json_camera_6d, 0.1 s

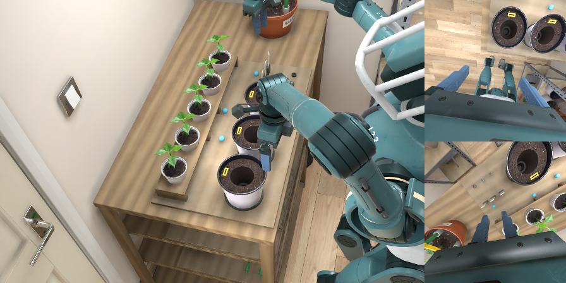R 163 -385 1567, 16 65 74, -60 66 -45, 28. L 156 16 1170, 11 62 78, 38 -75 54, 110. Base. Camera 2111, -11 -62 -78
{"right": {"position": [0.163, -0.385, 1.567], "rotation": [0.781, 0.376, -0.498, -0.603, 0.661, -0.447], "gripper": 0.028}, "left": {"position": [0.156, 0.016, 1.170], "rotation": [-0.919, -0.236, 0.316, 0.379, -0.748, 0.544], "gripper": 0.110}, "base": [0.000, 0.000, 0.000]}

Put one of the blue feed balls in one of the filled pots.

{"right": {"position": [0.163, -0.385, 1.566], "rotation": [0.781, 0.377, -0.497, -0.603, 0.661, -0.447], "gripper": 0.028}, "left": {"position": [0.156, 0.017, 1.170], "rotation": [-0.919, -0.236, 0.316, 0.379, -0.749, 0.544], "gripper": 0.110}, "base": [0.004, -0.023, 0.028]}
